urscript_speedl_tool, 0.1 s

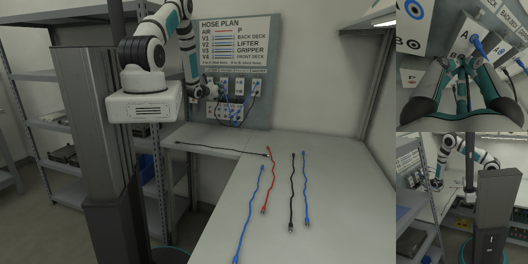R 138 266 1337, 65 15 74, 64 41 -65, 9, tips 0 -13 147, 12 -4 147, 8 9 147, -8 9 147, -12 -4 147. Base. Camera 530, -1 37 93, 100 2 0

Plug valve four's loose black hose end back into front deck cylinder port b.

speedl(in_tool([0.003, -0.013, 0.007, 0.00, 0.00, 0.00]), a=5)
rq_move(234)
set_thumb([0.000, -0.036, 0.000])
set_index([0.036, -0.010, 0.000])
set_middle([0.022, 0.036, 0.004])
set_ring([-0.028, 0.041, -0.001])
set_little([-0.036, -0.010, 0.000])
set_base([0.000, 0.000, 0.00])
